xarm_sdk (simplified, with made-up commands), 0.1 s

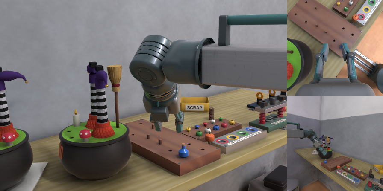R 860 140 895, 40 -51 -76, -79 -62 0, 36. Camera 315 629 1152, 77 -59 -24, -61 -79 -3
arm.set_servo_cartesian([860.3, 140.1, 895.3, 180.0, -40.6, -52.0])
arm.set_gripper_position(322)

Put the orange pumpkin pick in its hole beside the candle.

arm.set_servo_cartesian([852.4, 69.7, 879.3, 180.0, -40.6, -51.0])
arm.set_gripper_position(348)
